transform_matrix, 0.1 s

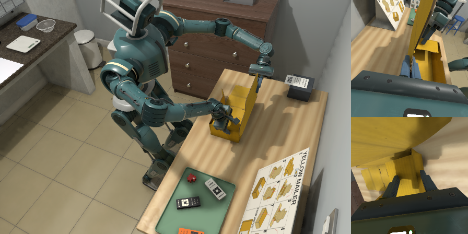R 515 -79 87, 27 35 -90, 2 -93 -36, 55. L 578 112 174, 3 -85 -52, -100 -1 -4, 3. Base. Camera 727 -926 1153, -34 57 -75, 90 43 -8
right matrix: 0.962 0.018 0.274 0.515 -0.082 -0.934 0.349 -0.079 0.262 -0.358 -0.896 0.087; gripper: 0.055
left matrix: -0.035 -0.999 0.029 0.578 -0.525 -0.006 -0.851 0.112 0.851 -0.045 -0.524 0.174; gripper: 0.003
base: 0.000 0.000 0.000

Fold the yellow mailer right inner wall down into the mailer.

right matrix: 0.948 0.013 0.317 0.520 -0.050 -0.981 0.189 -0.080 0.314 -0.195 -0.929 0.074; gripper: 0.053
left matrix: -0.034 -0.999 0.028 0.578 -0.533 -0.006 -0.846 0.111 0.845 -0.044 -0.533 0.169; gripper: 0.000
